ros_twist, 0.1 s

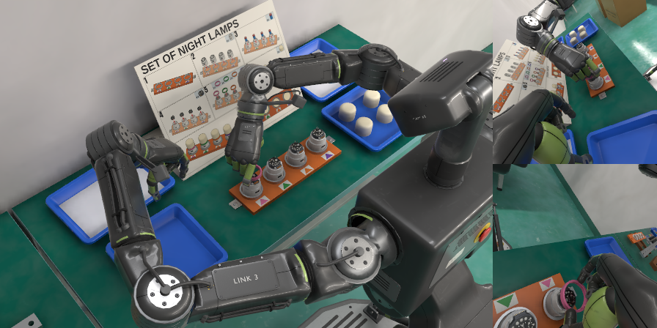R 403 112 73, 0 0 -100, -58 81 0, 26, tips 16 19 107, 16 74 108, 6 45 64, -10 41 58, -22 41 52. L 431 313 171, -1 -1 -100, -17 98 0, 40, tips 15 -9 124, 15 -84 125, 7 -43 74, -10 -40 66, -22 -39 59. Base. Camera -256 712 1106, 50 -44 -75, -66 -75 0

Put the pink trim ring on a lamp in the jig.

right_twist: {linear: {x: 0.007, y: 0.001, z: -0.040}, angular: {x: 0.00, y: 0.00, z: 0.00}}
right_gripper: {position: 0.010}
right_thumb: {thumb_x: 0.000, thumb_y: 0.000, thumb_z: 0.000}
right_index: {index_x: 0.000, index_y: 0.000, index_z: 0.000}
right_middle: {middle_x: 0.000, middle_y: 0.000, middle_z: 0.000}
right_ring: {ring_x: 0.000, ring_y: 0.000, ring_z: 0.000}
right_little: {little_x: 0.000, little_y: 0.000, little_z: 0.000}
left_twist: {linear: {x: 0.000, y: 0.000, z: 0.000}, angular: {x: 0.00, y: 0.00, z: 0.00}}
left_gripper: {position: 0.039}
left_thumb: {thumb_x: 0.000, thumb_y: 0.000, thumb_z: 0.000}
left_index: {index_x: 0.000, index_y: 0.000, index_z: 0.000}
left_middle: {middle_x: 0.000, middle_y: 0.000, middle_z: 0.000}
left_ring: {ring_x: 0.000, ring_y: 0.000, ring_z: 0.000}
left_little: {little_x: 0.000, little_y: 0.000, little_z: 0.000}
cmd_vel: {linear: {x: 0.000, y: 0.000}, angular: {z: 0.00}}
